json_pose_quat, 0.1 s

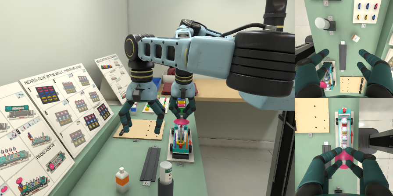R 344 47 171, 2 -27 -96, -100 -2 -2, 6, tips 18 -11 131, 19 11 131, -19 12 131, -19 -11 131. L 453 259 202, 0 0 -100, 100 2 0, 69, tips 19 43 131, 19 -43 131, -19 -43 131, -19 43 131. Base. Camera 345 814 450, 16 -95 -28, -99 -16 -1
{"right": {"position": [0.344, 0.047, 0.171], "rotation": [0.091, 0.706, -0.695, 0.103], "gripper": 0.006, "thumb": [0.018, -0.011, 0.131], "index": [0.019, 0.011, 0.131], "middle": [-0.019, 0.012, 0.131], "ring": [-0.019, -0.011, 0.131]}, "left": {"position": [0.453, 0.259, 0.202], "rotation": [0.001, 0.700, 0.714, -0.001], "gripper": 0.069, "thumb": [0.019, 0.043, 0.131], "index": [0.019, -0.043, 0.131], "middle": [-0.019, -0.043, 0.131], "ring": [-0.019, 0.043, 0.131]}, "base": [0.000, 0.000, 0.000]}

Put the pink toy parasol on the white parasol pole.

{"right": {"position": [0.344, 0.048, 0.166], "gripper": 0.007, "index": [0.019, 0.011, 0.132], "middle": [-0.019, 0.003, 0.127], "ring": [-0.019, -0.002, 0.127]}, "left": {"position": [0.453, 0.259, 0.201], "rotation": [0.000, 0.700, 0.714, -0.001], "gripper": 0.070, "index": [0.019, -0.042, 0.131]}}
